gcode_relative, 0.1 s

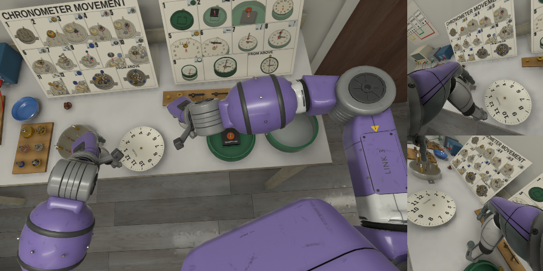R 582 -75 102, -2 10 -100, 100 7 -1, 37, tips 15 11 113, 15 83 115, 6 44 74, -10 40 66. L 611 135 152, 1 -12 -99, -100 -7 0, 49, tips 15 -3 125, 15 -91 127, 6 -44 74, -10 -40 65. Base. Camera 296 -24 777, 31 -12 -94, -55 -83 -8

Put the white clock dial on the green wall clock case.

T1 G91 G1 X9.1 Y12.5 Z-5.2 A0.0 B0.0 C0.0 S43.1
T1 M100 (thumb) -0.4 -0.2 -0.9
T2 G91 G1 X1.4 Y3.8 Z-13.8 A-0.4 B0.0 C0.2 S51.2
T2 M100 (thumb) 0.0 -5.1 1.3
T2 M100 (index) 0.0 1.9 1.6
